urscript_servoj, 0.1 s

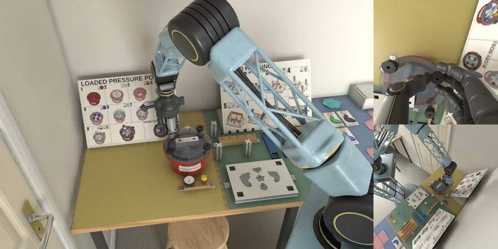R joints -1 48 -29 93 29 47 3, 744 -236 140, -1 0 -100, 72 -69 -1, 24, tips 0 -21 174, 30 10 174, 0 26 179, -30 9 174. Torso joints 559. Camera 137 536 974, 43 -64 -64, -85 -53 -4
servoj([-0.0117, 0.8399, -0.5060, 1.6179, 0.5147, 0.8274, 0.0539])
rq_move(215)
set_thumb([0.000, -0.021, 0.174])
set_index([0.030, 0.010, 0.174])
set_middle([0.000, 0.026, 0.179])
set_ring([-0.030, 0.009, 0.174])
set_torso([0.559])

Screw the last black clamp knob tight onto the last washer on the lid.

servoj([-0.0746, 0.8684, -0.6001, 1.6143, 0.6059, 0.8526, 0.4227])
rq_move(240)
set_thumb([0.000, -0.001, 0.166])
set_middle([0.000, 0.006, 0.173])
set_ring([-0.030, 0.007, 0.174])
